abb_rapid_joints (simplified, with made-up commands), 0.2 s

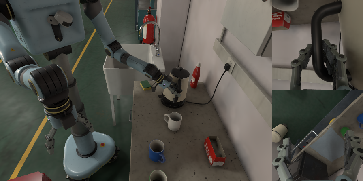R joints 58 0 57 0 -115 0, 630 -240 424, 0 0 -100, 0 100 0, 104. L joints 15 11 74 -24 -46 43, 606 433 210, 67 44 -60, -54 84 2, 20. Torso joints 747. Camera 1010 -324 894, -56 54 -63, 69 72 0
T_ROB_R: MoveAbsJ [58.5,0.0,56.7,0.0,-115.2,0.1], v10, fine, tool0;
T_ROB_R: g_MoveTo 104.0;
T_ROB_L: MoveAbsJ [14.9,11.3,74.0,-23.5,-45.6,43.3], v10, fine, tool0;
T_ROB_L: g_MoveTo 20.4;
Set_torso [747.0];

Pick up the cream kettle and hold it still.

T_ROB_R: MoveAbsJ [58.2,0.1,57.3,0.2,-115.4,0.0], v20, fine, tool0;
T_ROB_L: MoveAbsJ [15.3,8.7,77.2,-19.5,-46.3,28.6], v300, fine, tool0;
T_ROB_L: g_MoveTo 0.0;
